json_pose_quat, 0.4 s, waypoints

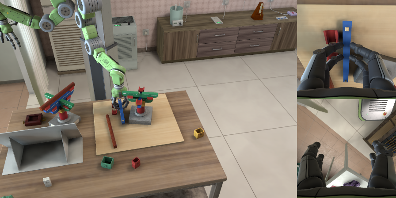R 299 -437 1016, 0 0 -100, 0 100 0, 126, tips 18 -74 147, 18 74 147, -18 74 147, -18 -74 147. L 173 462 823, 0 0 -100, -74 67 0, 14, tips 19 15 146, 18 -15 146, -18 -15 146, -18 15 146. Base. Camera 1084 1368 1937, -61 -46 -64, -60 80 0
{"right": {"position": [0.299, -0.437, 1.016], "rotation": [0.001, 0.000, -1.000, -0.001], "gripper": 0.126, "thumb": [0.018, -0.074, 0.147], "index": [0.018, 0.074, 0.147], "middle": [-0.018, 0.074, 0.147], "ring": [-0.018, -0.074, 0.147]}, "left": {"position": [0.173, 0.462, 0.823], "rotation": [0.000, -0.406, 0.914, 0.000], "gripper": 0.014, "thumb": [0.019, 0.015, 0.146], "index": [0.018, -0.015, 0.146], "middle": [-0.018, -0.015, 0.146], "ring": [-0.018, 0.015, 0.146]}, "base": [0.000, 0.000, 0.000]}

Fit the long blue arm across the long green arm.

{"right": {"position": [0.299, -0.436, 1.016]}, "left": {"position": [0.173, 0.462, 0.829], "rotation": [0.001, -0.408, 0.913, 0.000], "gripper": 0.000, "thumb": [0.019, -0.008, 0.134], "index": [0.018, 0.017, 0.128], "middle": [-0.018, 0.019, 0.127], "ring": [-0.018, -0.018, 0.127]}}
